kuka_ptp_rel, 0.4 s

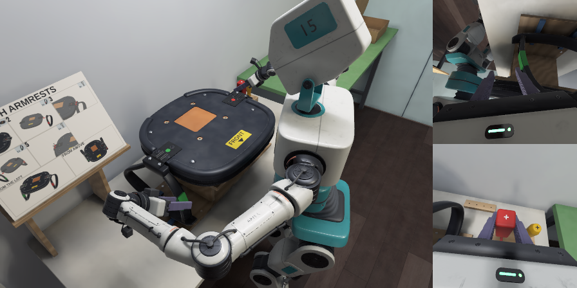R joints 93 109 -106 110 58 -34 36, 446 -606 183, 71 -22 -67, -29 -96 1, 42. L joints 87 61 -89 78 137 -97 103, 420 263 242, -36 -66 -66, 93 -22 -28, 60. Torso joints 329. Base. Camera 86 816 1057, 25 -71 -66, -95 -31 -3

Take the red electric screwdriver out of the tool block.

R: PTP_REL {A1 0.24, A2 1.43, A3 10.88, A4 1.83, A5 9.12, A6 -9.52, A7 -6.93}
R: GRIP(31.7)
